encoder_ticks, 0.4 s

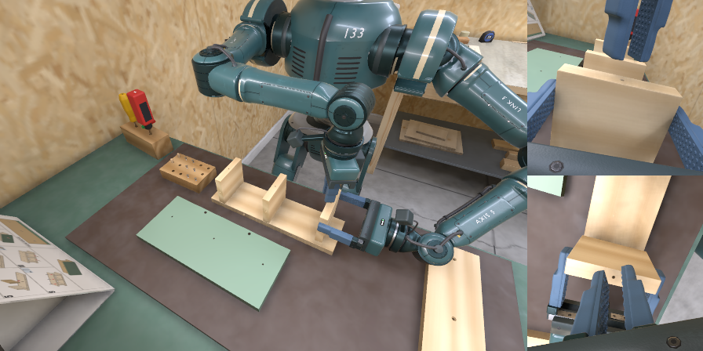R joints 90 -9 -88 79 -90 93 149, 381 137 1014, 0 -1 -100, -87 -50 1, 14. L joints 41 65 -76 98 -6 57 -123, 380 150 960, 3 -100 1, -100 -3 0, 100. Torso joints 435. Base. Camera 769 206 1429, -61 -37 -70, -50 86 -2
3071,1944,1050,2950,1018,3105,3738,14,2516,2786,1186,3164,1984,2692,648,100,435,0,0,2048

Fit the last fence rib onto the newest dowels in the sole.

3059,1926,1040,2926,1010,3093,3732,14,2510,2772,1185,3140,1981,2705,642,86,435,0,0,2048
